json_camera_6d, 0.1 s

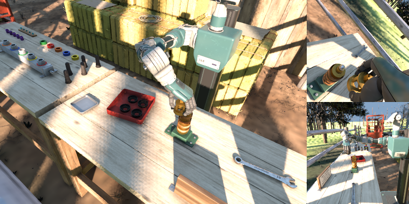R 103 22 774, -5 76 64, 97 18 -14, 39, tips 15 21 124, 21 74 125, 4 76 126, -12 68 122, -28 71 109. Base. Camera 731, 5 -76 -65
{"arm": {"position": [0.103, 0.022, 0.774], "rotation": [0.223, -0.619, 0.753, 0.973, 0.182, -0.139], "gripper": 0.039, "thumb": [0.015, 0.021, 0.124], "index": [0.021, 0.074, 0.125], "middle": [0.004, 0.076, 0.126], "ring": [-0.012, 0.068, 0.122], "little": [-0.028, 0.071, 0.109]}, "base": [0.000, 0.000, 0.000]}

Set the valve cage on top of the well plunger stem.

{"arm": {"position": [0.134, -0.007, 0.789], "rotation": [0.103, -0.637, 0.764, 0.993, 0.103, -0.048], "gripper": 0.024, "thumb": [0.017, 0.050, 0.115], "index": [0.021, 0.057, 0.121], "middle": [0.004, 0.064, 0.123], "ring": [-0.012, 0.068, 0.122], "little": [-0.028, 0.071, 0.109]}, "base": [0.000, 0.000, 0.000]}
